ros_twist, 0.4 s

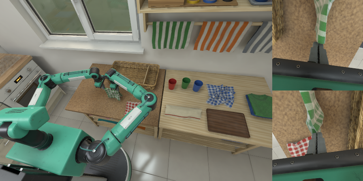R 614 -130 153, 5 1 -100, 100 0 5, 2. L 611 7 152, 5 -1 -100, -100 0 -5, 2. Base. Camera 20 -543 1038, 55 22 -80, 23 -97 -11

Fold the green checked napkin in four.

right_twist: {linear: {x: -0.082, y: 0.000, z: -0.071}, angular: {x: 0.00, y: -0.20, z: 0.00}}
right_gripper: {position: 0.003}
left_twist: {linear: {x: -0.082, y: -0.001, z: -0.071}, angular: {x: 0.00, y: -0.20, z: 0.00}}
left_gripper: {position: 0.003}
cmd_vel: {linear: {x: 0.000, y: 0.000}, angular: {z: 0.000}}
